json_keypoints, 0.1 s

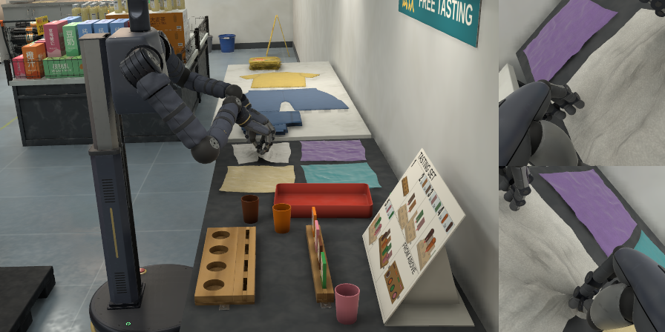R 456 57 44, 1 0 -100, 98 21 1, 0, tips 11 49 119, 20 40 122, 4 55 124, -12 44 120, -28 49 109. L 463 235 28, 1 0 -100, -95 31 -1, 78, tips 15 -1 124, 21 -94 125, 4 -93 125, -13 -94 122, -28 -95 107. Base. Camera 344 -2119 785, 3 94 -35, 100 -5 -4
{"right": {"points": [454.3, 57.1, 163.6, 446.1, 54.5, 43.5, 465.6, 58.7, 43.7], "thumb": [10.9, 49.5, 119.2], "index": [20.2, 40.5, 121.6], "middle": [3.9, 55.3, 123.7], "ring": [-11.7, 44.2, 119.7], "little": [-27.5, 49.1, 109.1]}, "left": {"points": [461.3, 235.2, 148.5, 416.2, 250.4, 27.9, 509.2, 220.0, 29.0], "thumb": [15.2, -0.6, 123.8], "index": [21.4, -93.8, 125.1], "middle": [4.0, -93.3, 125.1], "ring": [-12.7, -93.8, 121.5], "little": [-27.8, -94.6, 107.2]}, "base": [0.0, 0.0, 0.000]}

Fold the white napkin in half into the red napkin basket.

{"right": {"points": [454.2, 56.9, 163.6, 446.0, 54.3, 43.5, 465.5, 58.5, 43.8], "thumb": [18.1, 62.8, 111.7], "index": [19.1, 31.3, 116.5], "middle": [4.3, 50.7, 121.7], "ring": [-11.6, 44.0, 119.5], "little": [-27.4, 49.1, 109.1]}, "left": {"points": [461.4, 235.3, 147.3, 416.3, 250.6, 26.8, 509.4, 220.1, 27.8], "thumb": [15.3, -0.7, 123.8], "index": [21.5, -94.4, 125.3], "middle": [4.1, -93.2, 124.8], "ring": [-12.7, -93.6, 121.4], "little": [-28.0, -94.8, 106.9]}}
